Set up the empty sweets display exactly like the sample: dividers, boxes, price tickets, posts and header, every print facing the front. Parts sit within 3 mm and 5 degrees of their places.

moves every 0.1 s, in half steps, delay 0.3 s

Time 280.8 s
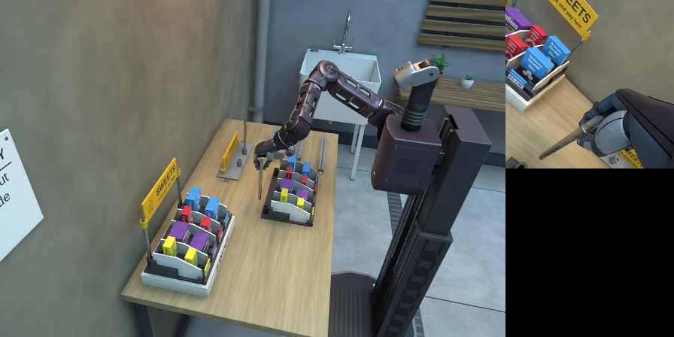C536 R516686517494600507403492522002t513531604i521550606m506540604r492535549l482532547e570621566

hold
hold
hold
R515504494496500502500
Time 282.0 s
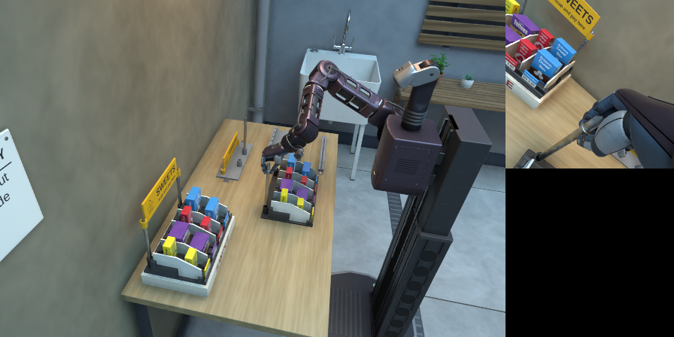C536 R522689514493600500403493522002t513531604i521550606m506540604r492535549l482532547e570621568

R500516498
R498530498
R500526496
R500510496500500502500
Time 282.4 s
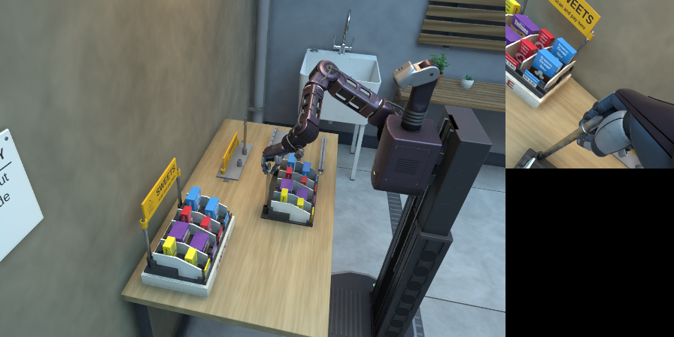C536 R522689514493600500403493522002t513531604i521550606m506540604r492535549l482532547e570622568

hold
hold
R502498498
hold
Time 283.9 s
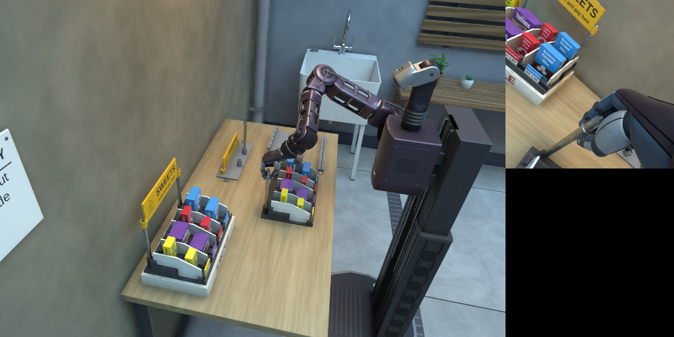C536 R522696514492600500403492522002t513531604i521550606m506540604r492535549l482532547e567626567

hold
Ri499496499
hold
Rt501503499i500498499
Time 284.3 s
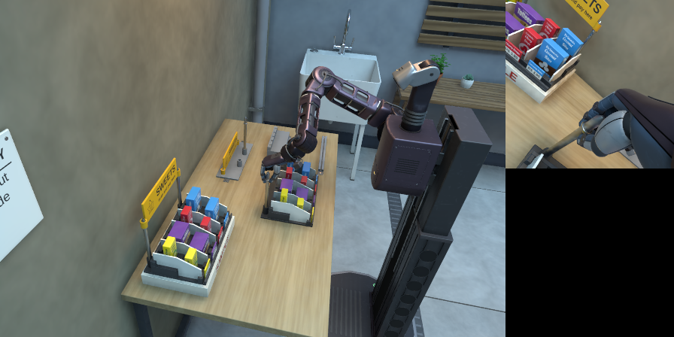C536 R522699514492600500403492522002t513531604i521551606m506540604r492535549l482532547e567627567

Rt500499500i500499500m500499500
Rt500498500i500502500m500502500
Rt500496500i500504500m500505500
Rt500489500i500510499m500517500r500500502l500500501
R500498498t500488500i499510499r500499502
Rt500492500i499506500m500514501r500498503l500500502
Ri499502500r500499503
Rr500500502
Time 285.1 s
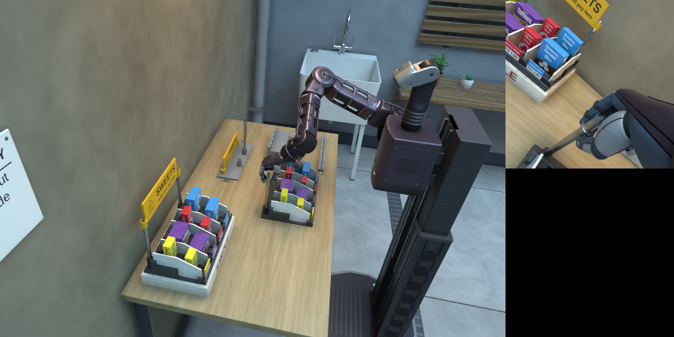C536 R522699514492600500403492522017t513524604i521557606m506550604r492535550l482532548e567627567

Rm500502500r500500502l500500501
hold
R502498498r500500502
R502486498
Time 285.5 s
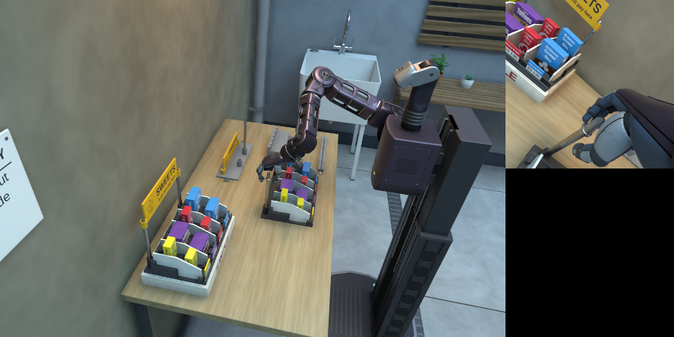C536 R522698514492600500403492522029t513518604i520561605m506560605r492533553l482532549e567627567

R502468498
R502454498
R502446498
R499448512
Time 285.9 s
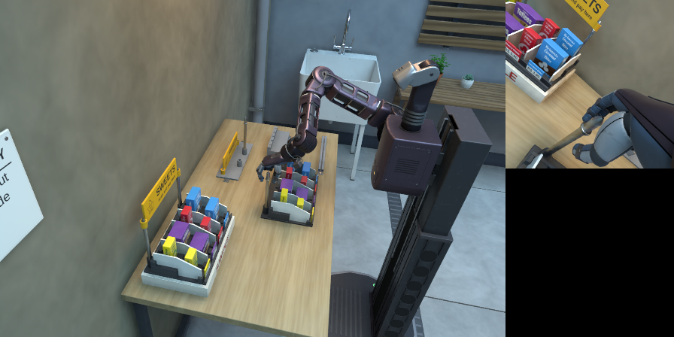C536 R522697514492600500403492522030t513518604i520561605m506561605r492533555l482532550e568625567

R492454533
R486466567e530482554
R480478598502500498500
R475490620504500498500
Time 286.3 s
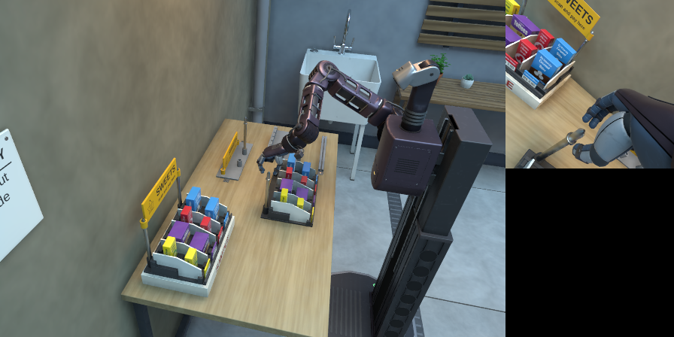C536 R522687515492600500403492522030t513518604i520561605m506561605r492533555l482532550e571620571

R475494628
R474496630e547516582
R475496628504500500500e548514570
R473496626e545518562
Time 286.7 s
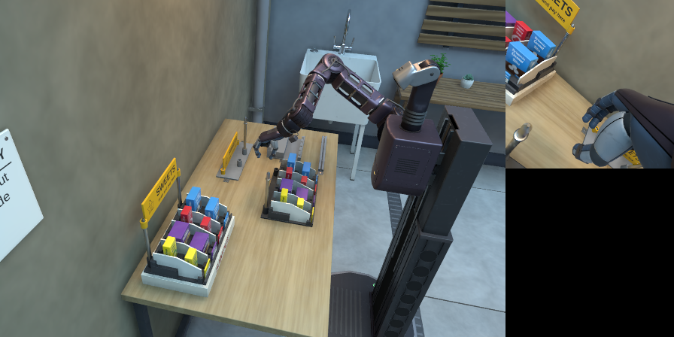C536 R517683536493600501403493522030t513518604i520561605m506561605r492533555l482532550e579621588

R473498626504500498500e541526557
R475498628e536526549
R475496628504502500500e533524540
R475496626e526524533
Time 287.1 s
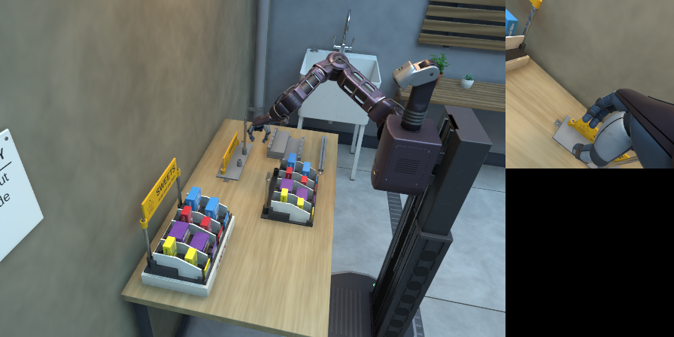C536 R512682562493600503403493522030t513518604i520561605m506561605r492533555l482532550e589625601

R473496626504500500500e519526526
R473500622e510528519
R476504612504500500500
R483510593
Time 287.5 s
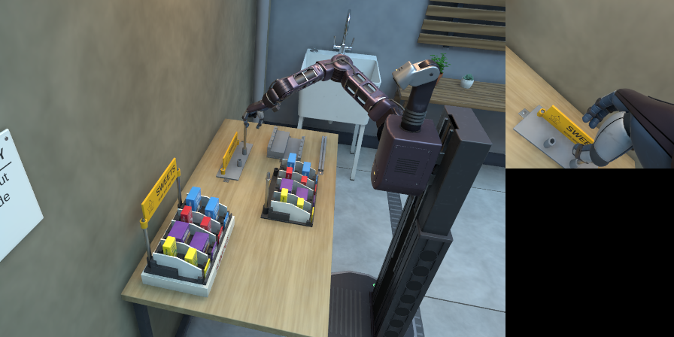C536 R507682589494600504403493522030t513518604i520561605m506561605r492533555l482532550e594630608

R489514561504500500500
R494514532
R499506510
hold
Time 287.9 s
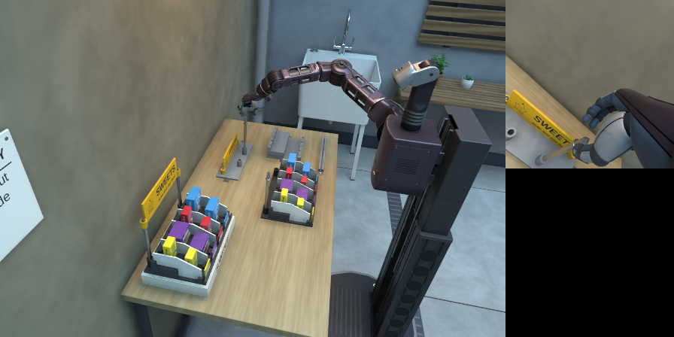C536 R502684611494600506403493522030t513518604i520561605m506561605r492533555l482532550e594636610

hold
hold
hold
R500528496t500505500i500495500m500495500
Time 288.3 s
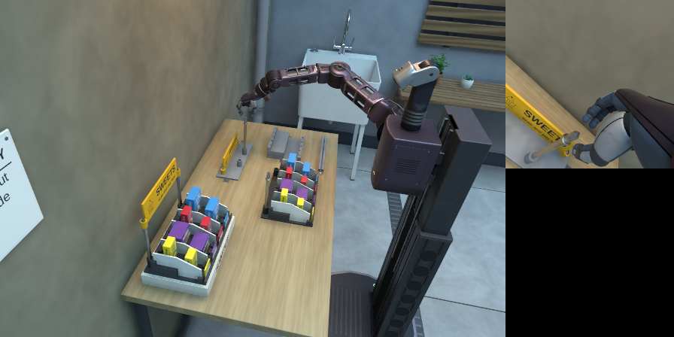C536 R502685614494600507403493522030t513518604i520561605m506561605r492533555l482532550e594636611

R500554496
R500566498i500495500m500495500e492522501
R500556498t500504500i500495500m500495500
R500534496i500495500m500495500
Rt500503500i500495500m500495500
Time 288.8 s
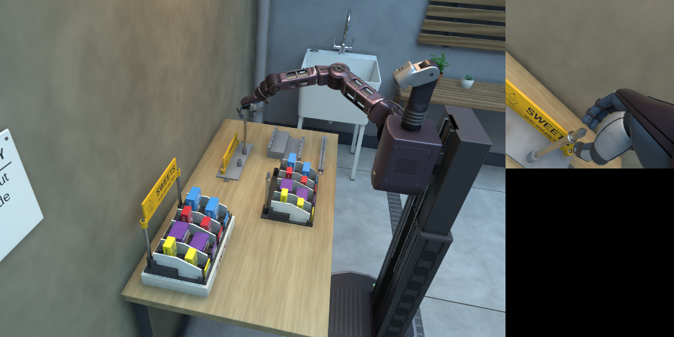C536 R502692614494600507403493522022t513522604i520557605m506557605r492533555l482532550e593640611

Rt500504500i500494500m500495500
Rt500504500i500494500m500495500
Rt500504500i500494500m500495500
Rt500501500i500496500m500495500
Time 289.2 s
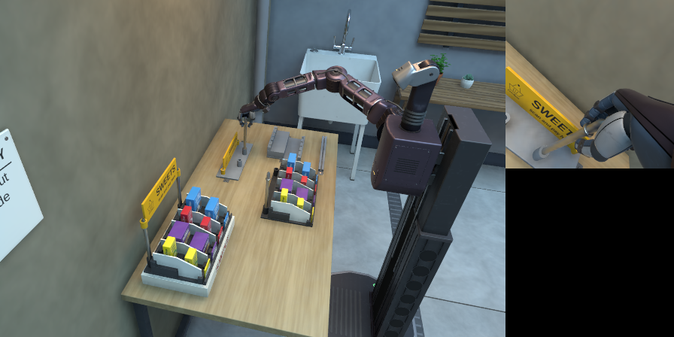C536 R501698614494600507403493522013t513525604i520551606m506551605r492533555l482532550e592641611

Ri500498499
Rt500506498i499496498m499498498
Rt501512497i499495498m499498498r500500498l501501498
hold
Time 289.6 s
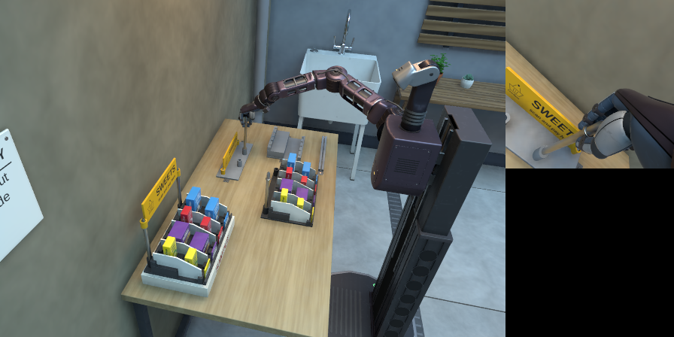C536 R501698614494600507403492522007t513527605i520547606m506546606r492533555l482532550e592641611

Ri498494498m500498499r500500497
Rt501508498i498492498m500497499l501500498
Rt501508497i498492497r500500498
Ri499495498l501499500
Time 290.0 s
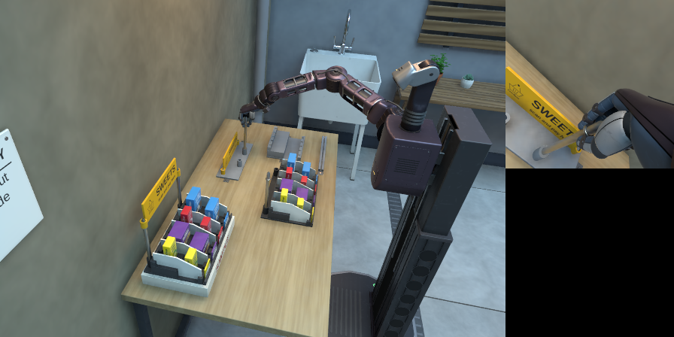C536 R501698614494600507403493522004t512530604i521547606m505545605r492533554l482533548e592641611

hold
Rm500498499
hold
hold
